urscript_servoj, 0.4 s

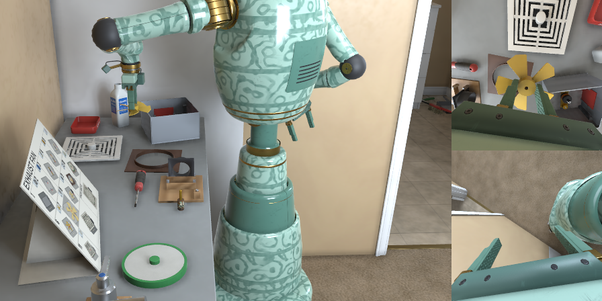R joints -49 1 -2 123 133 108 151, 12 -276 799, -29 -20 -94, -1 98 -21, 110. L joints 73 67 -96 119 95 -86 -59, 356 312 973, 1 0 -100, 66 -75 1, 35. Torso joints 449. Base. Camera -1052 1364 1579, 61 -67 -41, -73 -68 2
servoj([-0.8585, 0.0184, -0.0381, 2.1476, 2.3294, 1.8814, 2.6421]) # right
rq_move(0) # right
servoj([1.2658, 1.1747, -1.6696, 2.0701, 1.6664, -1.4983, -1.0281]) # left
rq_move(174) # left
set_torso([0.449])
set_base([0.000, 0.000, 0.0000])

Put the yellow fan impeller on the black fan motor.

servoj([-0.8576, 0.0182, -0.0375, 2.1458, 2.3308, 1.8800, 2.6423]) # right
servoj([1.3129, 0.8873, -1.6726, 2.0172, 1.7248, -1.6092, -0.9100]) # left
rq_move(200) # left
set_base([0.000, 0.000, -0.0002])
